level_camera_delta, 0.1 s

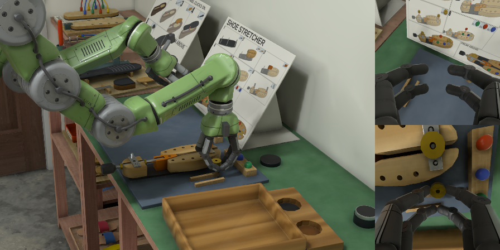R 92 771 1403, 0 100 0, 96 0 27, 21, tips 19 -17 147, 18 19 146, -18 6 143, -18 -8 143. L -20 678 1726, 45 74 50, 75 0 -67, 28, tips 18 22 130, 18 -21 130, -18 -22 131, -18 22 131. Base. Camera 816, 1 43 90, 100 -2 0

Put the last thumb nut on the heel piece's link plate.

R493464501500488500485t500505498i500492497m500504501r500497501 L500500500500500500501t500500500i500500500m500500500r500500500 B500500500
